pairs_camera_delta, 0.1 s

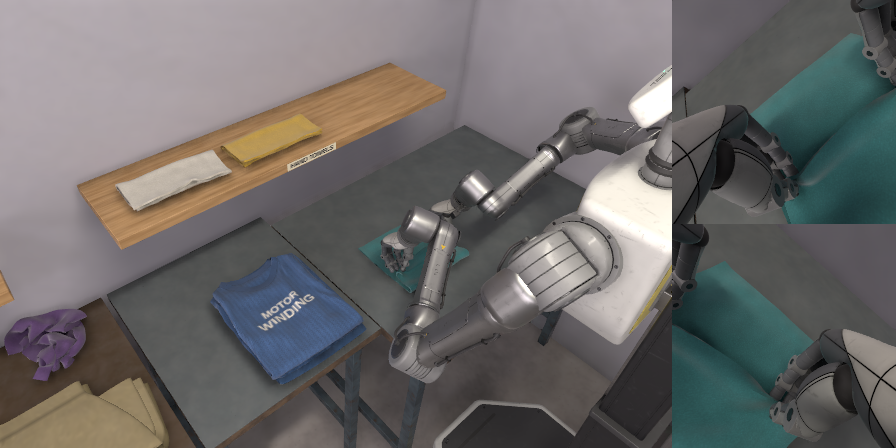R 321 42 1585, 14 83 54, -68 -32 66, 1, tips 18 45 133, 25 63 136, 7 62 136, -11 58 131. L 188 122 1504, 12 84 54, 56 39 -73, 0, tips 18 -44 133, 24 -60 135, 6 -60 135, -12 -57 131. Base. Camera 1139, 0 -74 -67

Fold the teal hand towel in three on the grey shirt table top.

R: position x=-1 y=-1 z=+2 rotation rx=+3.0 ry=-1.7 rz=+1.9 grip=+13 thumb thumb_x=-2 thumb_y=-10 thumb_z=+1 index index_x=+0 index_y=+2 index_z=-1 middle middle_x=+0 middle_y=+4 middle_z=-1 ring ring_x=+0 ring_y=+7 ring_z=+0 | L: position x=-2 y=-3 z=+2 rotation rx=+3.5 ry=-1.7 rz=+1.9 grip=+14 thumb thumb_x=-2 thumb_y=+9 thumb_z=+1 index index_x=+0 index_y=-5 index_z=+0 middle middle_x=+0 middle_y=-4 middle_z=+0 ring ring_x=+0 ring_y=-7 ring_z=+0 | base forward=+0 left=+0 turn_left=+0.0
